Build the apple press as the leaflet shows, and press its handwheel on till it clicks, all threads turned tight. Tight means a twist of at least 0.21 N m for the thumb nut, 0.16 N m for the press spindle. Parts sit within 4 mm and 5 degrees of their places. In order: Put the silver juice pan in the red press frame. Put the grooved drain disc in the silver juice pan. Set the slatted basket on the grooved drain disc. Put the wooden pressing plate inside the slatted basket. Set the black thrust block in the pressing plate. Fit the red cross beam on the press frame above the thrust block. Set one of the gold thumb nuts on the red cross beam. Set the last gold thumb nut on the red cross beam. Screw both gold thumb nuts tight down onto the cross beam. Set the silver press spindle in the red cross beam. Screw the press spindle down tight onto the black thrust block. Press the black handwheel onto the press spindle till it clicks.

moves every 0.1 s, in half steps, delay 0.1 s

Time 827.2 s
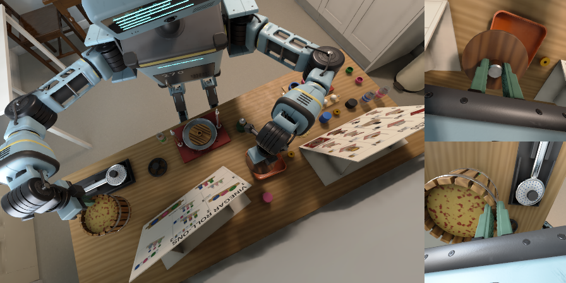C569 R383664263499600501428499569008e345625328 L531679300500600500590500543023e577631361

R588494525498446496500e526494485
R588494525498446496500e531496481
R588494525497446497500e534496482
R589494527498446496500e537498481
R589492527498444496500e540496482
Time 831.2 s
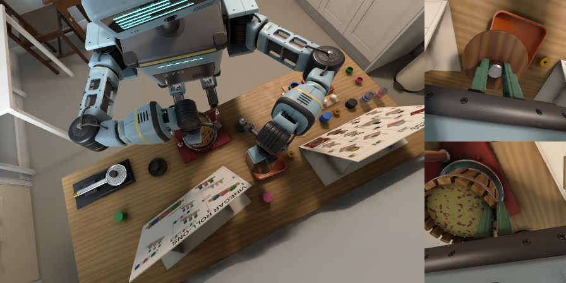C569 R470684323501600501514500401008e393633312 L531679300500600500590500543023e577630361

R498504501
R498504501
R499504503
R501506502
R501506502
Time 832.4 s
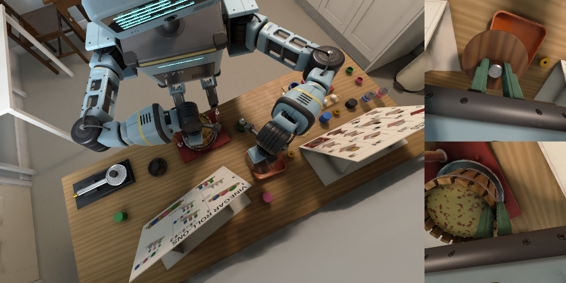C569 R470687322499600501514501401008e394634312 L531679300500600500590500543023e577631361

hold
hold
R501500502500500500535
hold
hold
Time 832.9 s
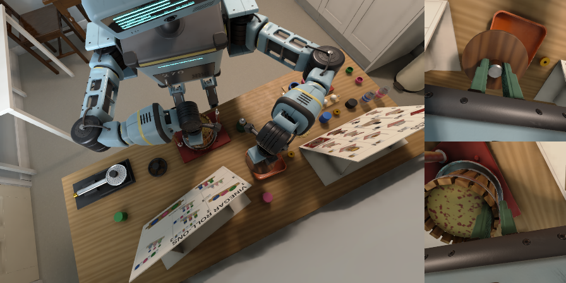C569 R470687323500600500514500401031e394634312 L531678300500600500590500543023e577630361

hold
hold
hold
R498496501
R498480501501500497500
R495464498501496497500 L498492501
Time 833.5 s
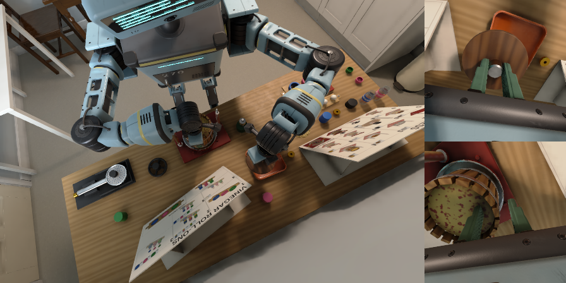C569 R470686323500600501514501401043e394634312 L531679300500600500590500543023e577630361

R484464492500486500500 L494470502
R472472483498470501500 L484450509
R459480473498444501500 L459452525
R450488466500424500500 L431464543
R447492465500416500500 L408480555e481480484
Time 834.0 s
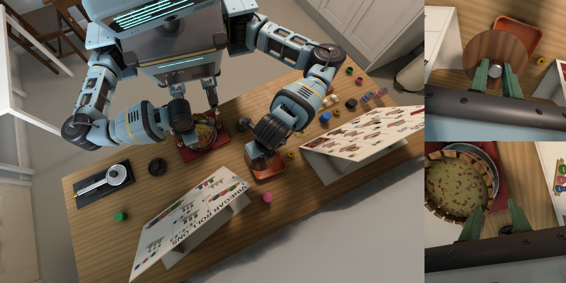C569 R462678318500600500546500411043e385631312 L524670304500600500590500543023e575626359

R447492465500414500500 L396490562
R449490465500412500500 L391494568
R449492465498414501500 L390496568501500502500
R449492465497414499500 L389494567
R447490465500412500500e451496513 L390494568e435478457
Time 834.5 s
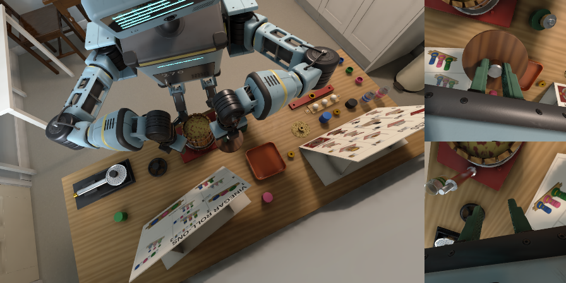C569 R449676310500600500594500465043e374632314 L499667320501600500590500543023e567623353

R447490465498412501500 L393496567e428476460
R450490466498416501500 L402502561e425482464
R455492469498424501500 L424520548
R463494474498436501500 L450538531
R475496482501454502500 L476542514
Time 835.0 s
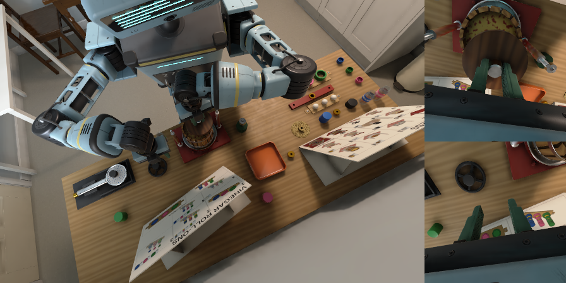C569 R435673300500600499591500542043e362632318 L472668337501600500590500543023e548619343

R485496489501472502500 L491534504
R491498495498486501500 L498520501
hold
R500500500500500500500
hold
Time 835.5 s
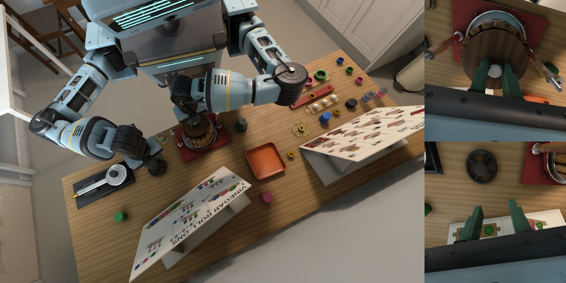C569 R431673298500600499577501563043e359633319 L468676339500600500590500543023e545623341

L502500499
L502502499
L502506499
L502506499
L501506497
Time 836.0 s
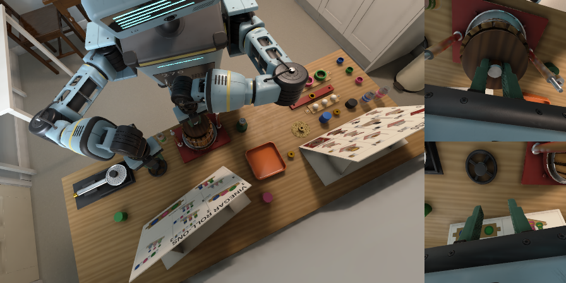C569 R431673298500600499578501563043e359633319 L468677339500600500590500543023e545623341

L499508498
L500510500
L501510502
L500510500
L500512500
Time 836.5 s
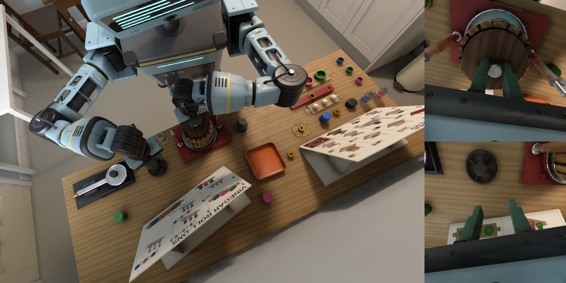C569 R431673298500600499578501563043e359633319 L468679339500600500590500543023e545625341

L500512500
L500510500
L500510500
L500510500
L500510500
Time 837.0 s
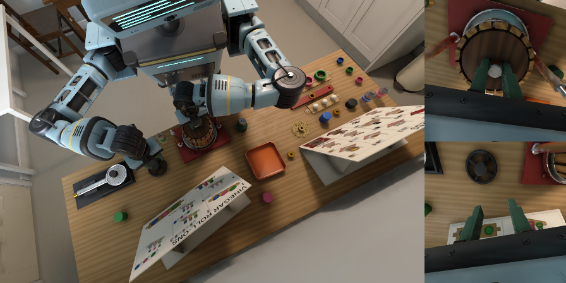C569 R431673298500600499578501563043e359633319 L469682339500600500590500543023e545627340

hold
hold
L500502500501500502534
hold
hold
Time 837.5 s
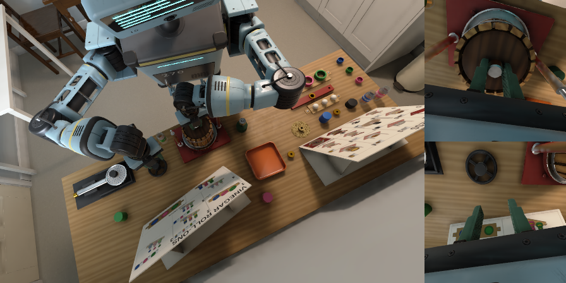C569 R431673298500600499578501563043e359633319 L468684339501600500590500543031e545627340

hold
hold
L500484500
L500458500
L505426502
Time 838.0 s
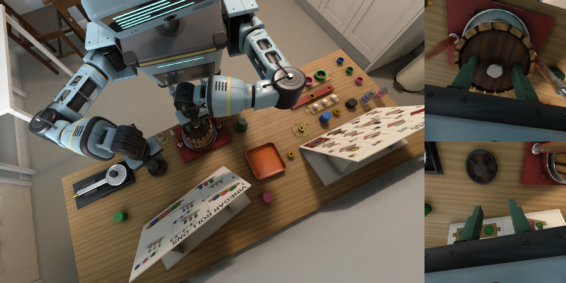C569 R431673298500600499578501563043e359633319 L469681339500600500590500543057e545625341

L514402503e512442514
L537406507e535446527
L565428512502498499500e560466536
L593462516502492499500e582490547
L612490520500484500500
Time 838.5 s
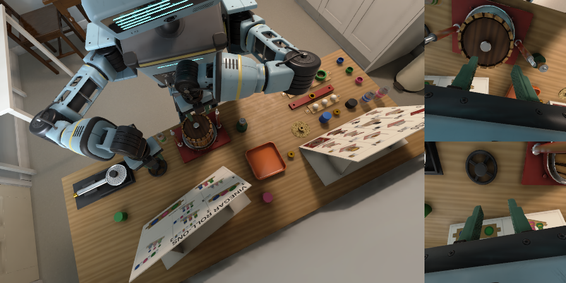C569 R431673298500600499578501563043e359633319 L477661340500600500590500543057e553615346

L620512525500480500500
L624520523502480499500
L621522522502480499500
L619522523499478498500
L622522524499478498500
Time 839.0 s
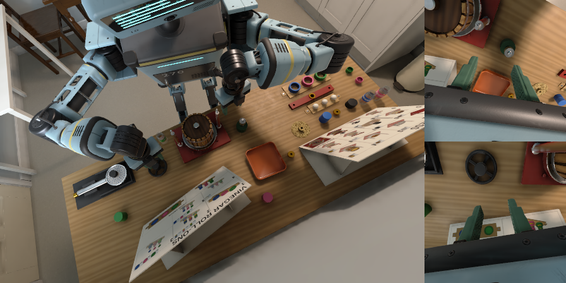C569 R431673298500600499578501563043e359633319 L509662346499600500581500558057e582622368

L621520522500480500500
L621520522502480499500
L621520522501478497500
L623522521499478498500
L624522523499478498500
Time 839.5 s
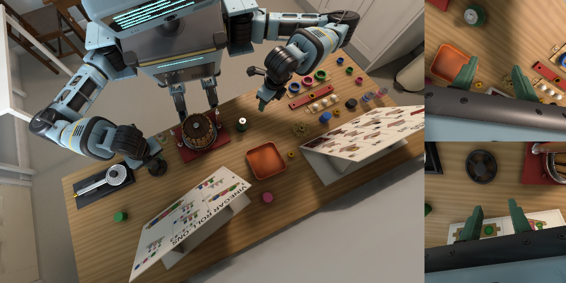C569 R431673298500600499578501563043e359633319 L543668353500600500568500574057e598631403

L624520523499478498500
L621520522499480498500
L621522522502480499500
L621522522502480499500e492508561
L621520522499478498500e492510549
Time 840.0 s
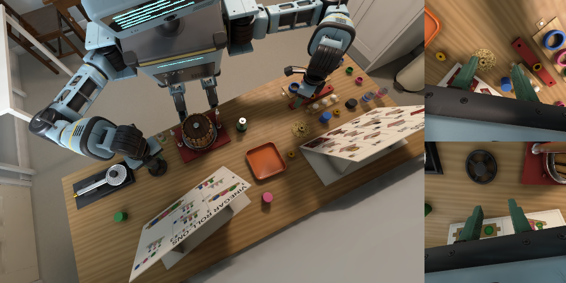C569 R431673298500600499578501563043e359633319 L576674359499600500552500586057e599634431

L621520522499478498500e493508537
L621520522499480498500e495504524
L623522521499480498500e497502514
L623522521499478498500e499502503
L620520520499478498500
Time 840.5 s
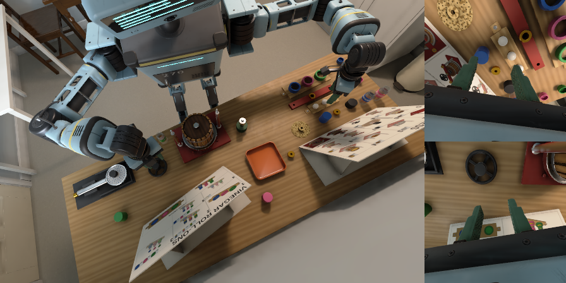C569 R431673298500600499578501563043e359633319 L610680366499600500533500594057e597636441

L619520521501480497500
L618520519501480497500
L598530514499484498500
L574544511
L545548504
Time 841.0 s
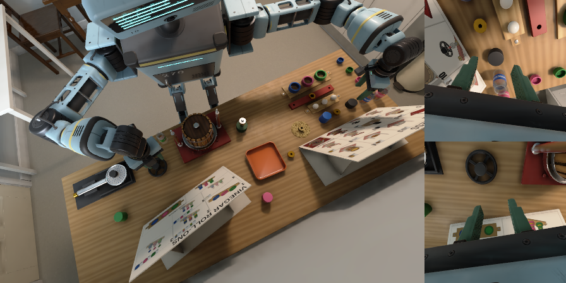C569 R431673298500600499578501563043e359633319 L641686372499600500515500599057e598636435

L518542497
L505526496
L499512498
hold
hold
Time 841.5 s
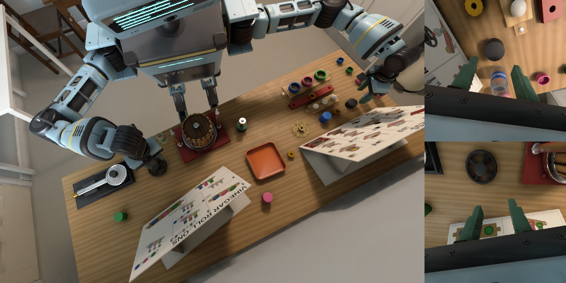C569 R431673298500600499578501563043e359633319 L648695373500600500515500599057e599636432

L499502498
L495522498
L490544497
L491554499
L496552500
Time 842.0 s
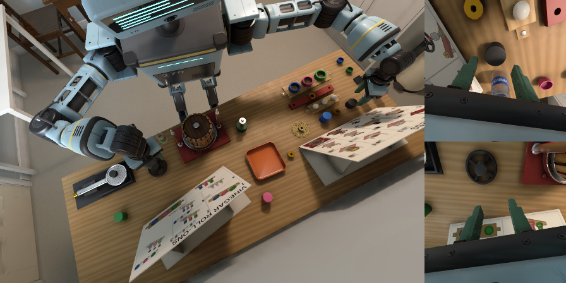C569 R431673298500600499578501563043e359633319 L646700373500600500514500599057e599636432

L499544498
L499532498
L500516500
hold
hold
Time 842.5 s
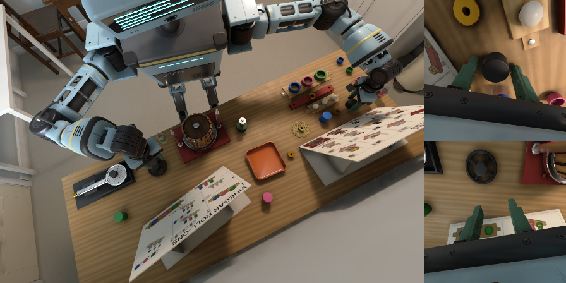C569 R431673298500600499578501563043e359633319 L646711372500600500515500599057e599637431

L500500500500498500460
L500500500500498500460
L500500500500500500460
L500500500500502500490
L500496500500500500490
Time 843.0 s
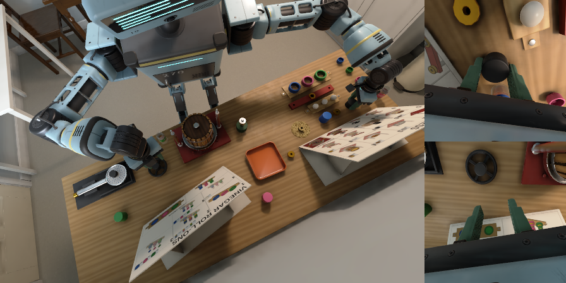C569 R431673298500600499578501563043e359633319 L646711372500600500514500599041e599637431

L500476500500500500490
L500450500
L496434500
L490428497
L483430496
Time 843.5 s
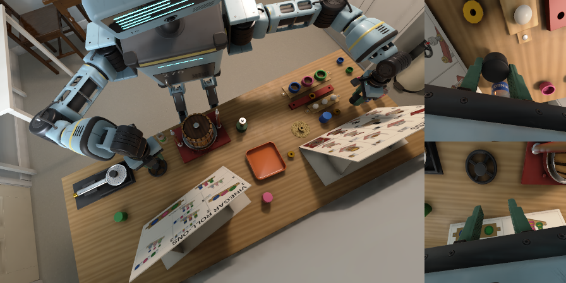C569 R431673298500600499578501563043e359633319 L645699372500600500514500599041e599636433

L474434493
Re501500502 L459440491e497504514
L446448489
L424456483500506500500
L406466480501512502500
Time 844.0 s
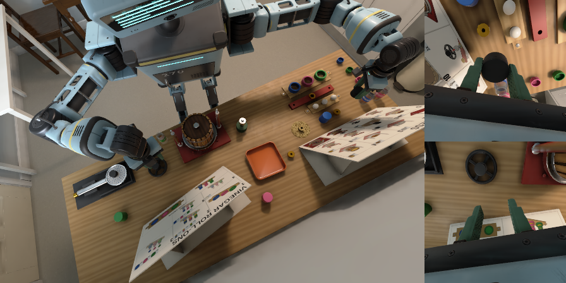C569 R431673298500600499578501563043e359633319 L634683370501600500515500599041e598636437

L392472479501516502500
L383476476501516502500
L378478476501516502500
L375478475499518503500
L377478474499518503500
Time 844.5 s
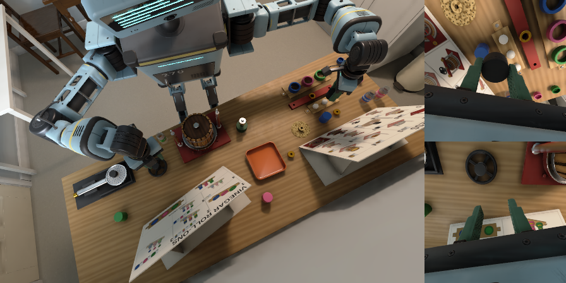C569 R431673298500600499578501563043e359633319 L604676364501600500529500596041e597635440

L375478475501518502500
L377478474501518502500
L377478474501518502500
L375478475501518502500
L375478475502518504500
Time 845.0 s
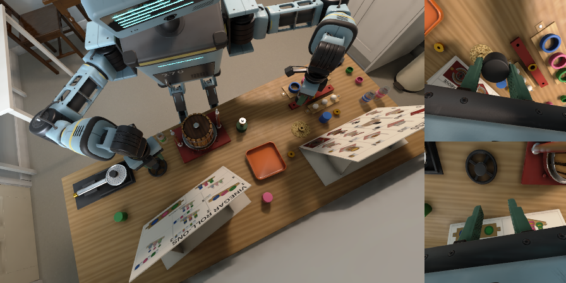C569 R431673298500600499578501563043e359633319 L570670358502600500545499589041e600634428

Re502500499 L376478477502518504500e498482399
L374478476501518502500e491476387
Re502500499 L375478475501516502500e479472379
L375478475501516502500e467470375
L376478477501518502500e454464376
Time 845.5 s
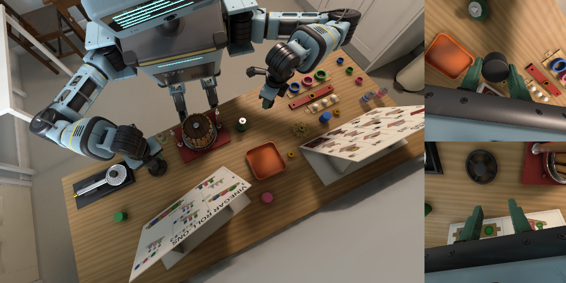C569 R431673298500600499578501563043e359633319 L537664351501600500559499581041e598628399

L374476478501518502500
L376476477501518502500
L375478475499518503500
L375478475499518503500
L378478476501516502500
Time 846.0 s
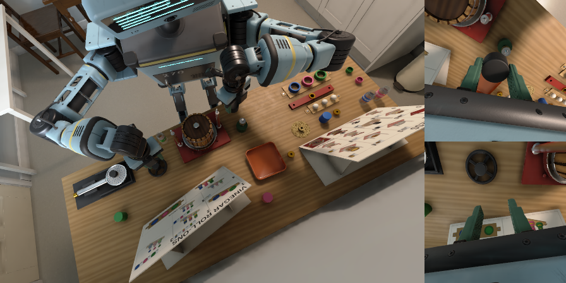C569 R431673298500600499578501563043e359633319 L504658345501600500572500570041e579619366

L381482477501516502500e394472424
L383490478500516500500e395474437
L402516481498510501500e411494452
L422546484e433516462
L452568489e461534473
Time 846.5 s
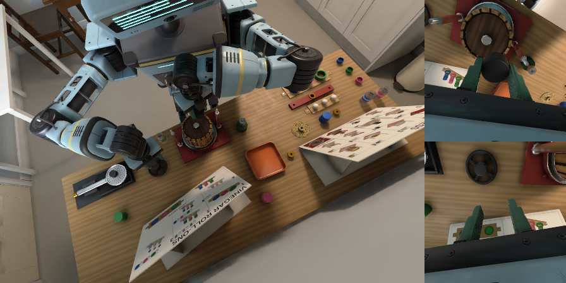C569 R431673298500600499578501563043e359633319 L472659339501600500580499560041e547614344

L478578494e484540483
L495566498e498534490
Re496496502 L498542501
L501520502
hold
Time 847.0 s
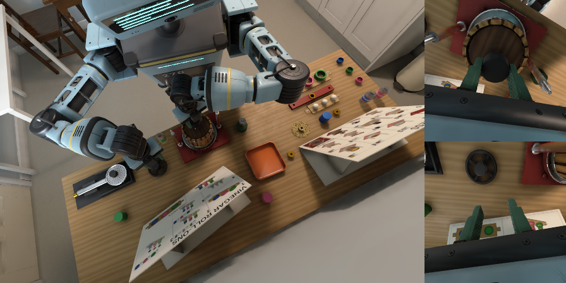C569 R431673298500600499578501563043e359632319 L468674338500600500580500560041e545621341

hold
hold
hold
L500502500
L498504501
L498504501
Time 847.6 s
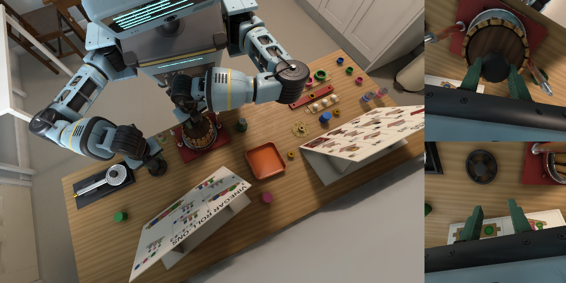C569 R431673298500600499578501563043e359633319 L469674338500600500580500560041e545621341

L499506503
L499508503
L500508500
L500510500
L500512500
